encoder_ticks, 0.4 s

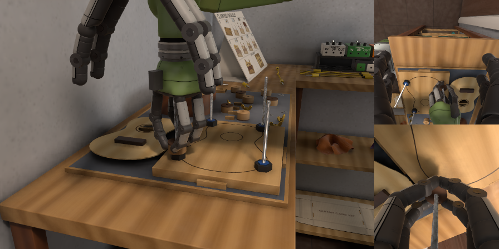R joints -44 54 -4 34 149 101 45, 506 209 61, 0 0 -100, -85 53 0, 0, tips 21 -1 144, 18 7 146, -18 14 146, -18 -13 148. L joints 26 -5 70 53 75 -165 -131, 476 395 221, 0 0 -100, 100 1 0, 126, tips 18 74 147, 18 -74 147, -18 -74 147, -18 74 147. Torso joints 778. Base. Camera 324 726 293, 28 -90 -34, -95 -30 0
1552,2657,2003,2437,3745,3193,2556,0,21,-1,144,18,7,146,-18,14,146,-18,-13,148,2348,1993,2849,2649,2906,169,562,126,18,74,147,18,-74,147,-18,-74,147,-18,74,147,778,0,0,2048

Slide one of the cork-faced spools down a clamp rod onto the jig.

1552,2637,2024,2464,3727,3232,2533,38,19,-27,147,18,26,147,-18,25,147,-18,-26,147,2348,1993,2850,2649,2906,169,562,126,18,74,147,18,-74,147,-18,-74,147,-18,74,147,778,0,0,2048
